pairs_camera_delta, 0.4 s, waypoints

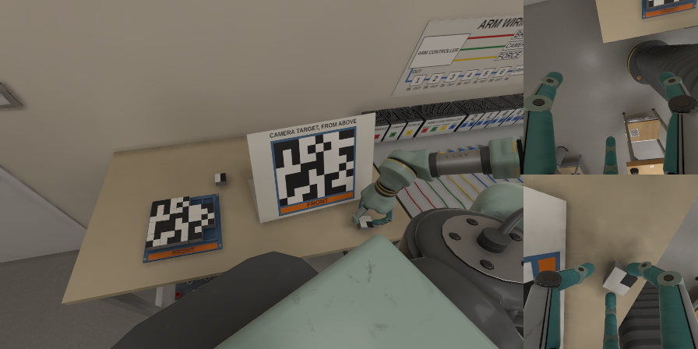R 338 136 711, -1 64 77, -3 77 -64, 54, tips 0 -35 146, 30 18 146, -30 18 146. L -499 161 207, 0 64 77, 86 -40 33, 142, tips 0 82 147, 71 -41 147, -71 -41 147. Base. Head -31 50. Camera 671, 0 -64 -77

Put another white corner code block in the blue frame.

R: position x=+0 y=+3 z=+3 rotation rx=+0.1 ry=+0.0 rz=+0.0 grip=-7 thumb thumb_x=+0 thumb_y=+4 thumb_z=+0 index index_x=-4 index_y=-3 index_z=+0 middle middle_x=+3 middle_y=-2 middle_z=+0 | L: position x=+0 y=+0 z=+0 rotation rx=+0.1 ry=+0.0 rz=+0.0 | base forward=+0 left=+0 turn_left=+0.0
